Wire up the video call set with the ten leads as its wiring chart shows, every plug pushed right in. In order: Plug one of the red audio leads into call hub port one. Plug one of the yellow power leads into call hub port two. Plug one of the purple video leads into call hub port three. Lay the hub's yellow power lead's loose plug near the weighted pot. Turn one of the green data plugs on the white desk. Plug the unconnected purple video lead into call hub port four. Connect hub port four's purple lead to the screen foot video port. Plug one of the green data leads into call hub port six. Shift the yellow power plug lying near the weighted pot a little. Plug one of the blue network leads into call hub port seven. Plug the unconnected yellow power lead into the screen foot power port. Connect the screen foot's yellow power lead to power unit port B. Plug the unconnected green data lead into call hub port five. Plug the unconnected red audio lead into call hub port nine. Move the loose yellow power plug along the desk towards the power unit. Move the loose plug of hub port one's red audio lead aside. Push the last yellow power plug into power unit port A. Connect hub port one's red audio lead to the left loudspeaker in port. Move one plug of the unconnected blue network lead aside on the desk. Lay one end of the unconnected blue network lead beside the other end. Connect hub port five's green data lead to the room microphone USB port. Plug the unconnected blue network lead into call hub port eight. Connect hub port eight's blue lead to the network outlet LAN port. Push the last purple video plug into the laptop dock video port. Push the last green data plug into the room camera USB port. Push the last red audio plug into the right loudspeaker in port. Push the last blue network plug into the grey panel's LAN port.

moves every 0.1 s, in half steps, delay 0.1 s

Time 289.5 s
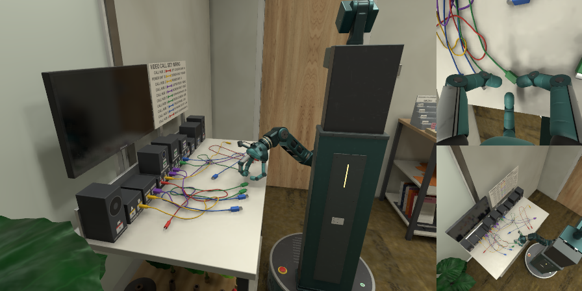C521 R529626483456586473573551546028t500477636i519511637m481511637e620623520

R483528489
R485532490
R492526494
R499516497t500504500i497498500m503498500
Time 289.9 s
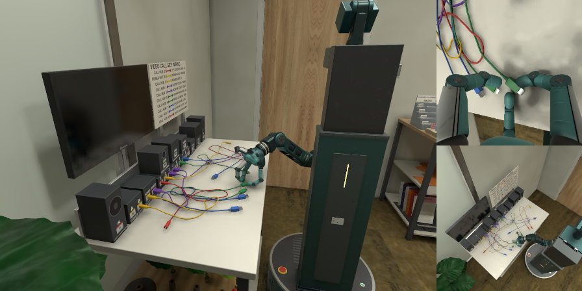C521 R526632481457586473573551546028t500477636i519511637m481511637e620623520

R501510498t500506500i495497500m505497500
hold
Rt500504500i495497500m505497500
Rt500503500i500500499m500500499
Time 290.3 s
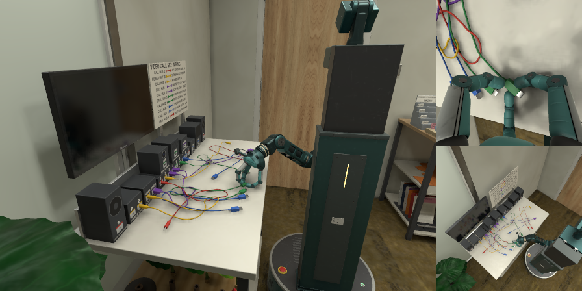C521 R526634481457586473573551546019t500483636i516509637m484509637e621623520

Rt500504500i500500499m500500499
Rt500504500
Rt500504500
Rt500504500
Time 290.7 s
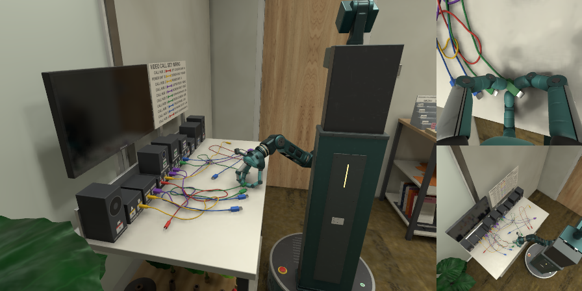C521 R526634481457586473573551546016t500488636i516509637m484509637e621623520

R500502500t500504500
Rt500502498i495497497m505497497
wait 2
R500494500
R499484502t500501499i494496496m506497496
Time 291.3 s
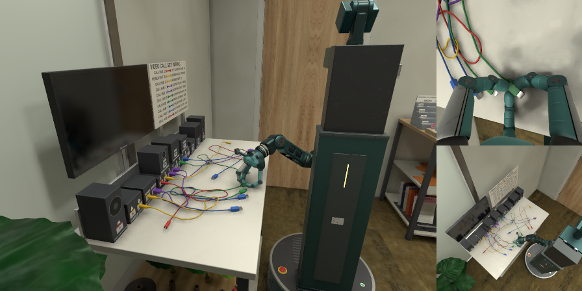C521 R526634481456586473573551546014t500491635i516509636m484509636e621623520

R499468502500498500500i493496496m507496496
R499474502t500502498i492496495m507496495
Rt500502499i492495495m508495495
Rt500502499i491495494m509495494
